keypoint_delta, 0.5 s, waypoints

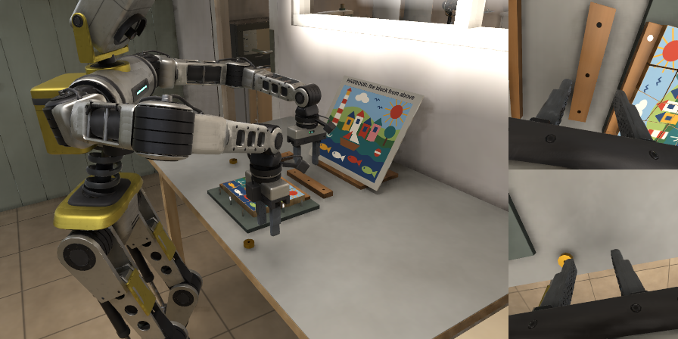R 8 514 808, 0 100 0, 50 0 -87, 45. L 134 523 1159, -1 100 -1, -87 -1 -49, 54. Base. Camera 601, -2 42 91, 100 5 0

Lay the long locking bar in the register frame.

R500500500499500500499500500 L507500505501501502501499502 B500500500
